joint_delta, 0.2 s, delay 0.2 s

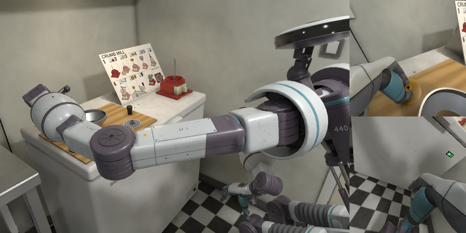R joints 93 -2 -131 130 -164 115 -44, 249 131 521, 0 0 -100, 100 8 0, 119, tips 21 -14 152, 30 130 154, 6 130 155. L joints 112 72 -68 62 108 -58 1, 839 674 884, 7 -44 -90, -99 -16 0, 6, tips 22 -40 153, 23 -78 155, 9 -54 91. Torso joints 269. Base. Camera -237 824 1428, 72 -51 -47, -57 -82 1

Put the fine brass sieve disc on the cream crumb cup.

R500500500500500501500500t500500500i500500500m500500500 L509499503504491491510494t500496499i501504499m500500495
